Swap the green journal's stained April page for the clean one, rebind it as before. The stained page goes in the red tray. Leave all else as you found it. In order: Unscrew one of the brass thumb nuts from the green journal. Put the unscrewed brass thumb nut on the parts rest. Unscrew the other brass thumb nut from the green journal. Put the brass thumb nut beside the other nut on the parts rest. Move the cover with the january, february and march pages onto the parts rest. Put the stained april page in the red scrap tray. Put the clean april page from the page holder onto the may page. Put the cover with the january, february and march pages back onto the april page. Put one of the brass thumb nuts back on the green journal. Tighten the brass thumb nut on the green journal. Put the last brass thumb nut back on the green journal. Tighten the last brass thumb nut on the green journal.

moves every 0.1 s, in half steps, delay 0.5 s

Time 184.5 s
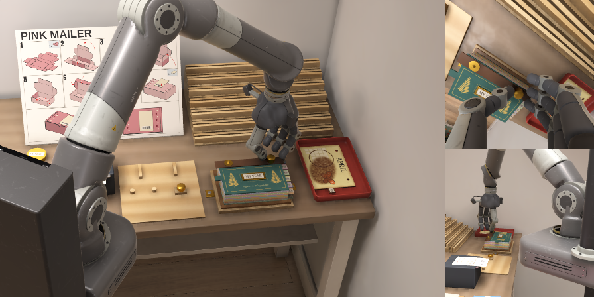C543 R552820592500600500560500580023t500478674i530522677m500524678r470521678e482696549

R500500500500388500500
R502500499500392500500
R500500498500392500500
R498500500500392500500e521502480
R500500500500396500500
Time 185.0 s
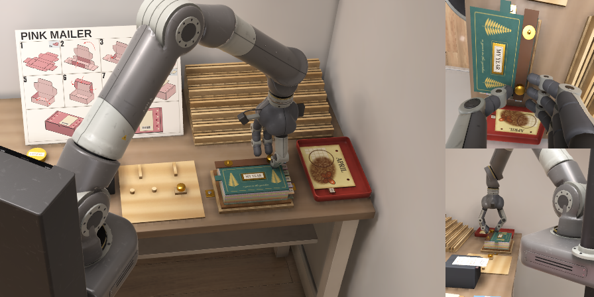C543 R551820593500600500454500589027t500474676i530524678m500524678r470524678e490694541

R500502500500430500500
R500500500500474500500
hold
hold
Rt500502500i500497500m500497500r500497500
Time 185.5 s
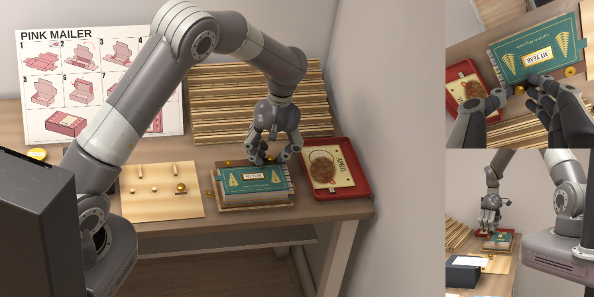C543 R551820593500600500400500504027t500474676i530524678m500524678r470524678e496694534

Rt500505500i500495500m500495500r500495500
Ri500495500m500494500r500495500
Rt500505500i500495500m500494500r500495500
Rt500501500i500499500m500499500r500499500
Rt500503499i500499499m500498499r500499499
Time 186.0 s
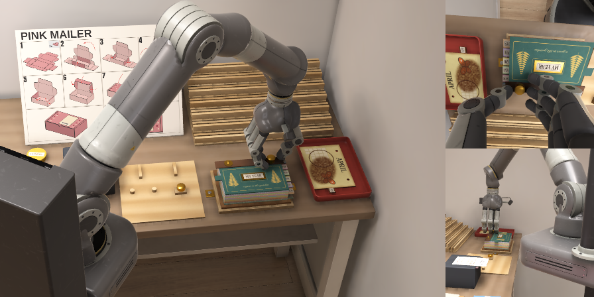C543 R551820593500600500402500482027t500474676i530524678m500524678r470524678e497694533

Rt500506498i500498499m500497498r500498499
Rt500507497i500497499m500495498r500497499
R500500500500502500500
R500500500500538500500t500507497i500497499m500494498r500497499
R500500500500584500500t500506498
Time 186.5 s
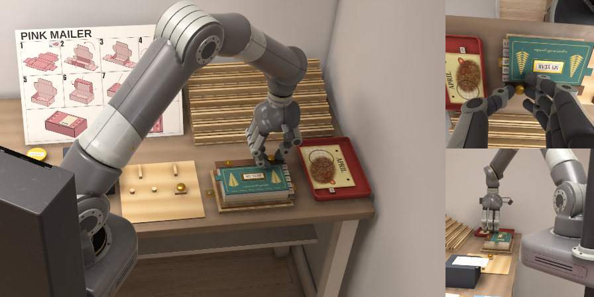C543 R551820593500600500402500483018t500479676i530518677m500520678r470518677e497694533

R498500500500606500500
R498500500500610500500m500493498
R498500500500610500500
R498500500500612500500
R498502500500612500500e472504533
R500502500500610502500t500503500i500501501m500496499r500501501
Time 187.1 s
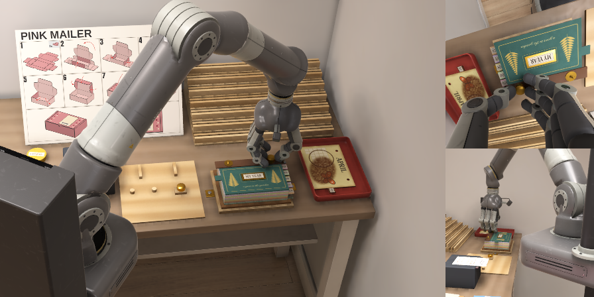C543 R551820593500600500406500535016t500480675i530515677m500520678r470515677e494693537

R500504502500610502500t500501500
R498504500500610500500
R498504501500612500500i500501500r500501500
R498504501500614500500
R500504500500616500500e467516537
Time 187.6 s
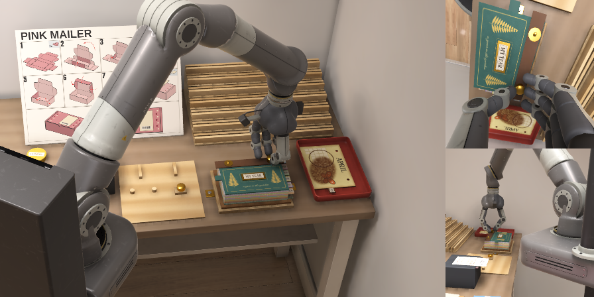C543 R551820593500600500485500599014t500481675i530515677m500519678r470515677e487694544

R498504501500616500500
R498504501500616500500
R500504500500616500500
R500504498500616500500
R500504500500618500500
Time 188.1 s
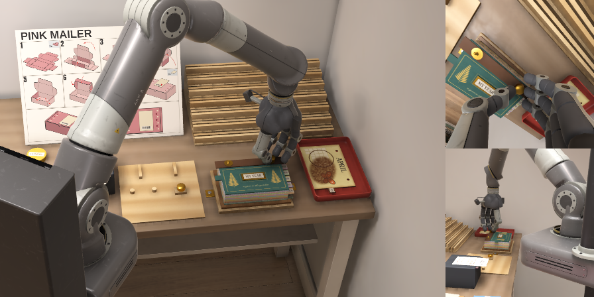C543 R551820593500600500581500559015t500480675i530516677m500519678r470516677e479697553

R500504500500618500500e466536541
R500504498500616500500
R498504500500616500500
R498504500500616502500
R498504500500616502500
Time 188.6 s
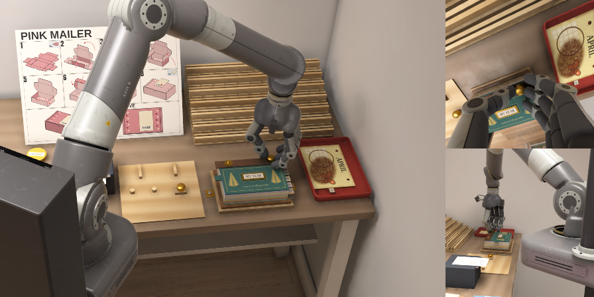C543 R551820593500600500588500452015t500480675i530516677m500519678r470516677e471703562

R500504500500616500500
R498504500500598500500
R498502501500554502500
hold
R500504500
